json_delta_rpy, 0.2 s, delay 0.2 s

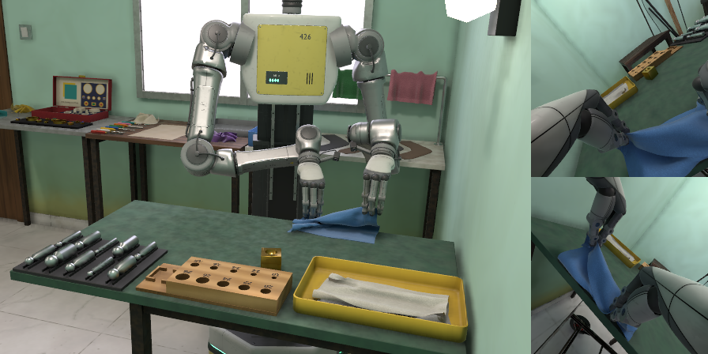R 437 61 808, 21 -1 -98, 98 -2 21, 0, tips 17 43 136, 25 54 136, 6 54 137, -11 52 131. L 533 186 861, 23 -8 -97, -92 31 -24, 0, tips 17 -41 135, 26 -53 135, 7 -53 136, -11 -51 132. Base. Camera 1780 -116 1303, -96 3 -28, 2 100 2

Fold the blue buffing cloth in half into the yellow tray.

{"right": {"position": {"x": 3.2, "y": -0.5, "z": 11.8}, "rotation": {"roll": 2.3, "pitch": -0.3, "yaw": -0.4}}, "left": {"position": {"x": 1.6, "y": 1.6, "z": 4.2}, "rotation": {"roll": -0.3, "pitch": -0.3, "yaw": 0.2}, "grip": 0.01}}
